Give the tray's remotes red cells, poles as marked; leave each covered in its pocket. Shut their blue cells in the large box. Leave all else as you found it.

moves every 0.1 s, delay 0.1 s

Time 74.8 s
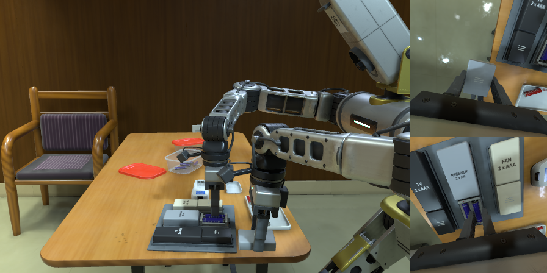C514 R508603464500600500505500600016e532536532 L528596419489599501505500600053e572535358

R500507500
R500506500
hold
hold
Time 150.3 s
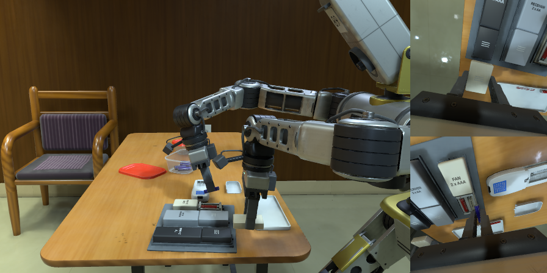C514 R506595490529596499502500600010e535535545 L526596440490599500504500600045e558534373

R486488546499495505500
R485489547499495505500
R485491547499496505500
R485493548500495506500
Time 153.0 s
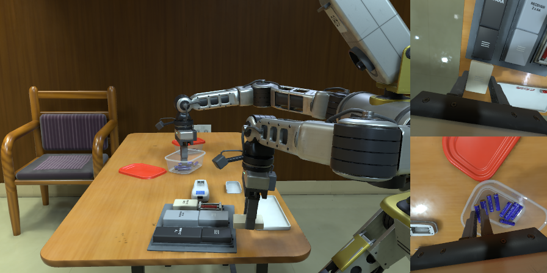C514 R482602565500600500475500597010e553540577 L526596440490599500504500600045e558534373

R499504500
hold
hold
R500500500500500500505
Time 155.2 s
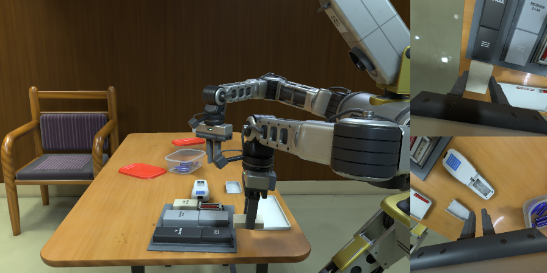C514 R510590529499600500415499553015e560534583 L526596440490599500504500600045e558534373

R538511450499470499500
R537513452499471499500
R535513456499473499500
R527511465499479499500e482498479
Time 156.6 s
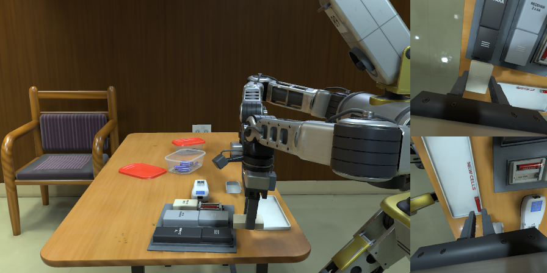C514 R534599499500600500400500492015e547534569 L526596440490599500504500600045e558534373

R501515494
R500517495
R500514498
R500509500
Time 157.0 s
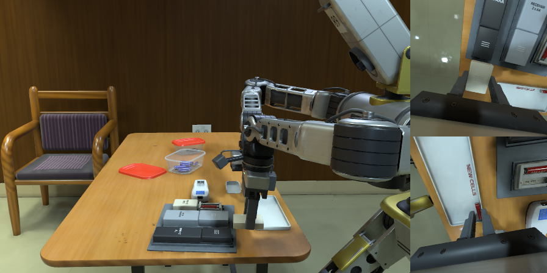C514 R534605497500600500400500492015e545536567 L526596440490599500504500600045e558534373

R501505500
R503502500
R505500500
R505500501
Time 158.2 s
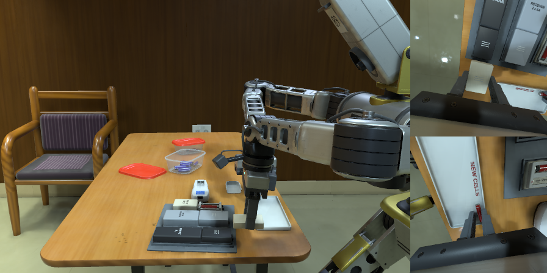C514 R537607497499600500400499492015e545538568 L527596440489599500504500600045e558534373

hold
R501502500
R501500500
R501499500
hold
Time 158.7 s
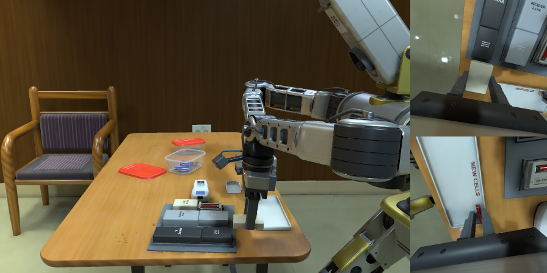C514 R537606497500600500400500492015e545538568 L526596440490599500504500600045e558534373

R501499500
R502500500
R503500500
R504500501
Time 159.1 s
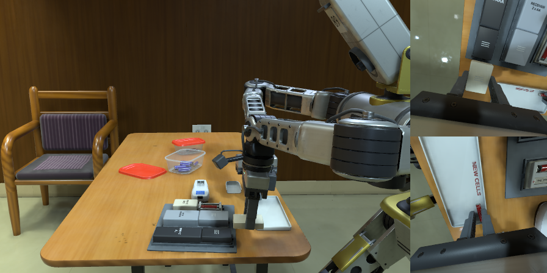C514 R538606497500600500400500492015e545538568 L526596440490599500504500600045e558534373

hold
R501502500
R500503500
R500504500
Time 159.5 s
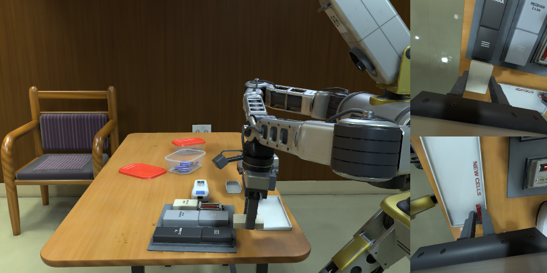C514 R539606498500600500400500492015e546538568 L526596440490599500504500600045e558534373

hold
hold
hold
hold
R500501500
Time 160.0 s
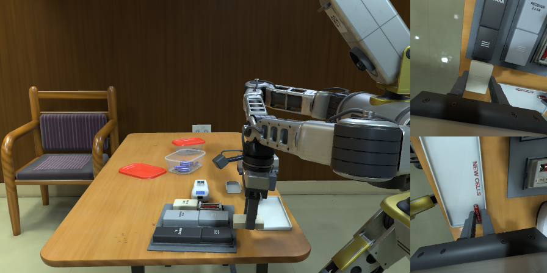C514 R539607498499600500400499492014e546538568 L527596440489599500504500600045e558534373

R500499500
R500498500499501499500
R501498500499502500500
R502499500500504500500
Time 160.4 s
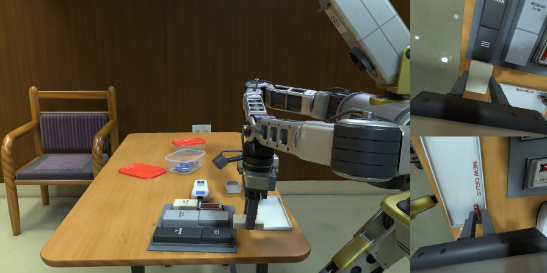C514 R539606498500600499400500493015e546538569 L526596440490599500504500600045e558534373

R502500500500506500500
R502501500500505500500
R501502500
R500504500
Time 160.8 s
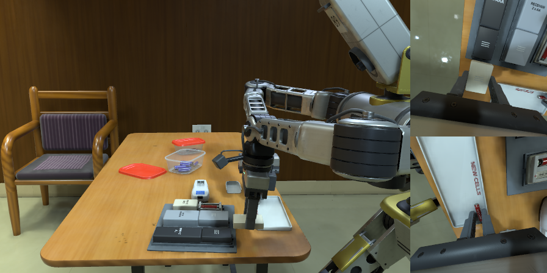C514 R540606498500600499400500500015e546538569 L526596440490599500504500600045e558534373

R500504500
R500503500
R500501500
hold
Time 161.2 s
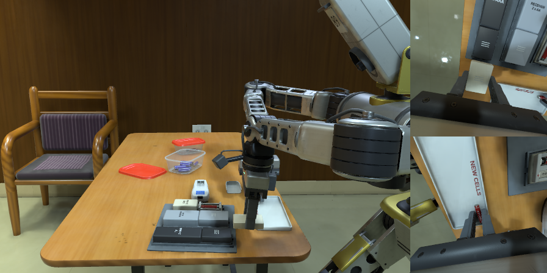C514 R540607498500600500400500500015e546539568 L526596440490599500504500600045e558534373

hold
R500500500500500500495
hold
R500500500500500500497
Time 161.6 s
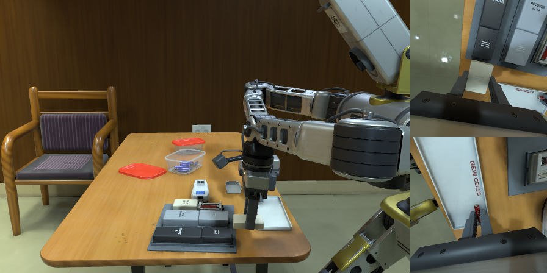C514 R540607498500600500400500500010e546539568 L526596440490599500504500600045e558534373

hold
R500500500500500500497
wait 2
R500489500e501490499
R499479500500497500500e502486499
R492480497500484500500
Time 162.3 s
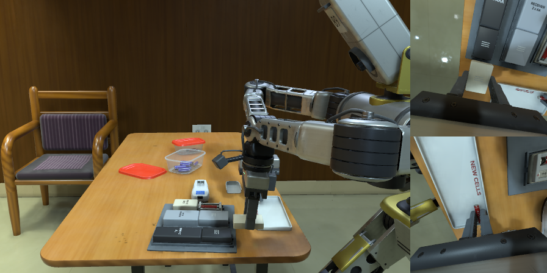C514 R540606498500600500400500500009e546537569 L526596440490599500504500600045e558534373

R483486495500469500500
R478489494500459500500
R477490493500456500500
R477492493500455500500
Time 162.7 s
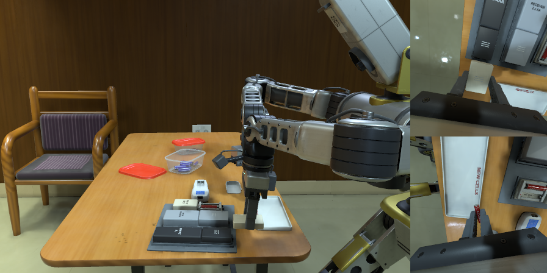C514 R533598496500600500408500460009e545534567 L526596440490599500504500600045e558534373

R477493493500454500500e494496490
R477495493500454500500
R477496493500456501500
R481498494500463500500
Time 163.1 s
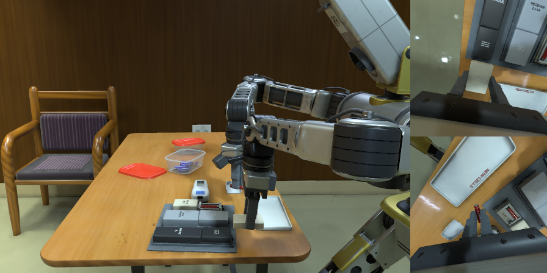C514 R522595492501600500462500407009e541534561 L526596440489599500504500600045e558534373

R486499496500472500500
R493500498500485500500
R498500500500495501500
R500500500
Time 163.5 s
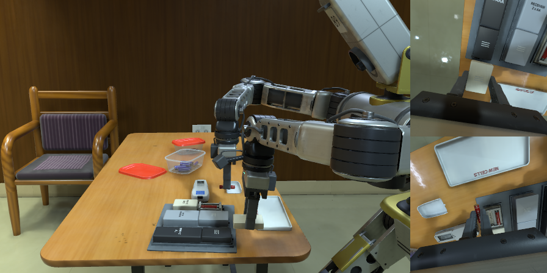C514 R517595491501600500495500400009e540535559 L526596440490599500504500600045e558534373

hold
hold
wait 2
R497501498500500497500
R493503495499500494500
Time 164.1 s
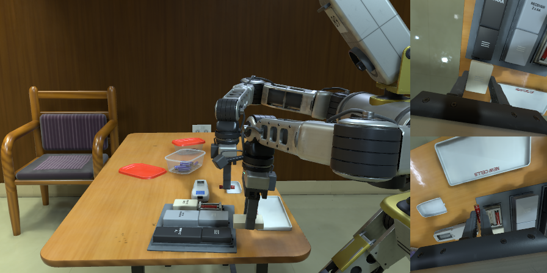C514 R517595491500600500496500400009e540534559 L526596440490599500504500600045e558534373

R487506491499501489500
R482508489499501485500
R481509489499500485500
R484509491499500488500
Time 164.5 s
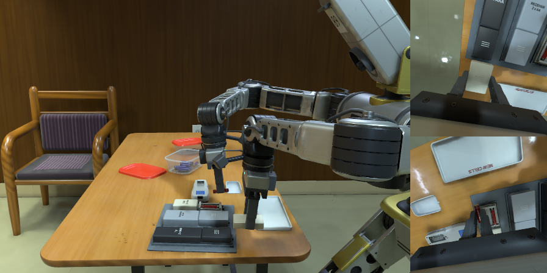C514 R511597487516599499495500400009e537538551 L526596440489599500504500600045e558534373

R491510494500500493500
R497511498
R499510500500500500500
R499507500
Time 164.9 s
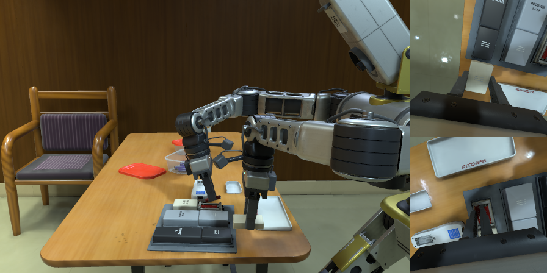C514 R507601484528596499496500400009e534542544 L526596440490599500504500600045e558534373

R498504500
R496501500
R495500500
R495500500500500501500
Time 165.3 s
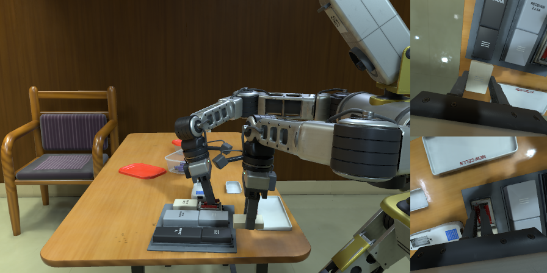C514 R506603485528596499496500400009e534543543 L526596440490599500504500600045e558534373

R496501500500500505500
R497502500500500509500
R499503500500500512500
R499503500501501513500
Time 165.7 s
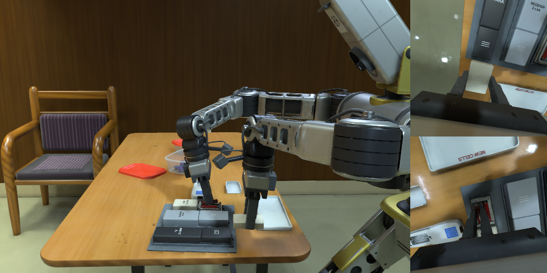C514 R505604485522598499496500400009e534542544 L527596440490599500504500600045e558534373

R499503500501501513497e503493509
R499503500500500512500
R499503500500500508500
R499503500
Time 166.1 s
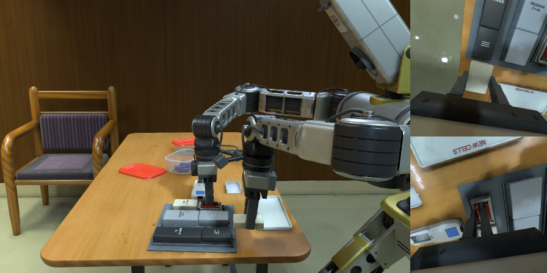C514 R505605485503600500496500400009e535540549 L527596440489599500504500600045e558534373

R499503500500500501500
hold
hold
R499502501500500500503
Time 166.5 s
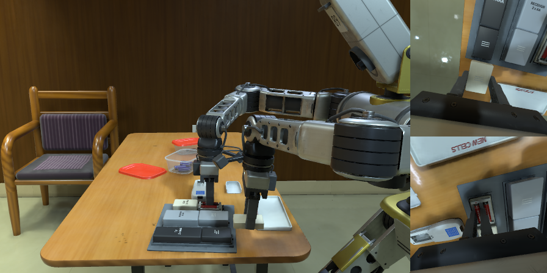C514 R505605485500600500496500400009e536539549 L527596440489599500504500600045e558534373

hold
R500502501
hold
hold
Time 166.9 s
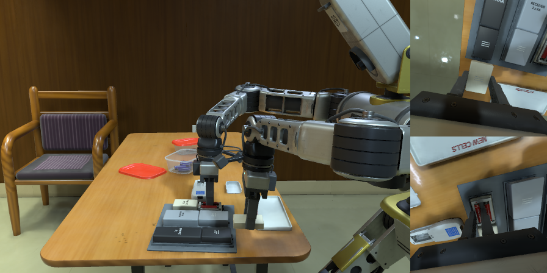C514 R505605485500600500496500400012e536539549 L527596440490599500504500600045e558534373

hold
hold
hold
hold
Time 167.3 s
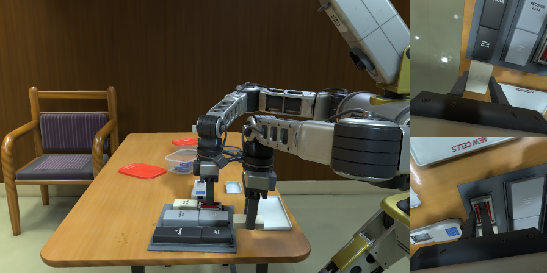C514 R505605485500600500496500400012e536539549 L527596440490599500504500600045e558534373

R500497501
R500493501
R500491500
R500493499
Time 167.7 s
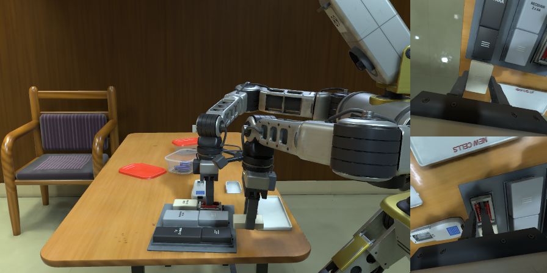C514 R505603485500600500495500400012e536538550 L526596440490599500504500600045e558534373

R500496494
R500500490
R500504493
R500506498
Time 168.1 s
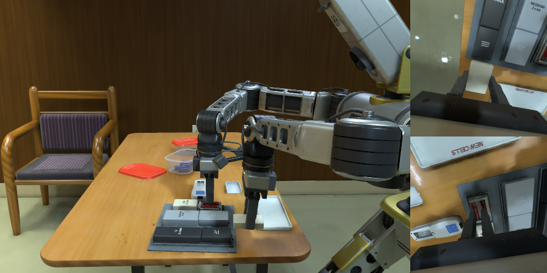C514 R505602483500600500496500400012e535538548 L526596440490599500504500600045e558534373

R500506500
R500505500
hold
hold
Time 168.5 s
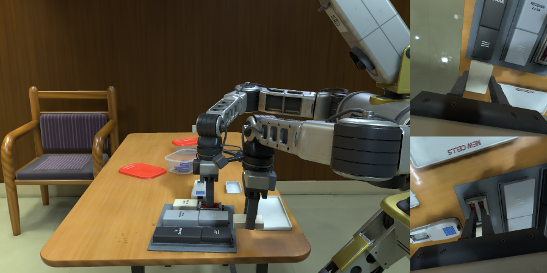C514 R505603482500600500495500400012e535539547 L527596440489599500504500600045e558534373

hold
hold
hold
R500502501500501500500
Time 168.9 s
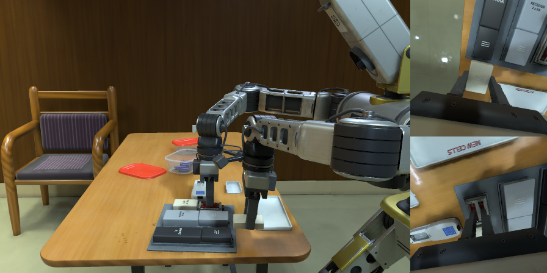C514 R505603482500600500495500400012e535539547 L527596440489599500504500600045e558534373

R500494502500504500500
R498486505500510502500
R495483513499524506500e507486515
R494487521498538509500 L499499502
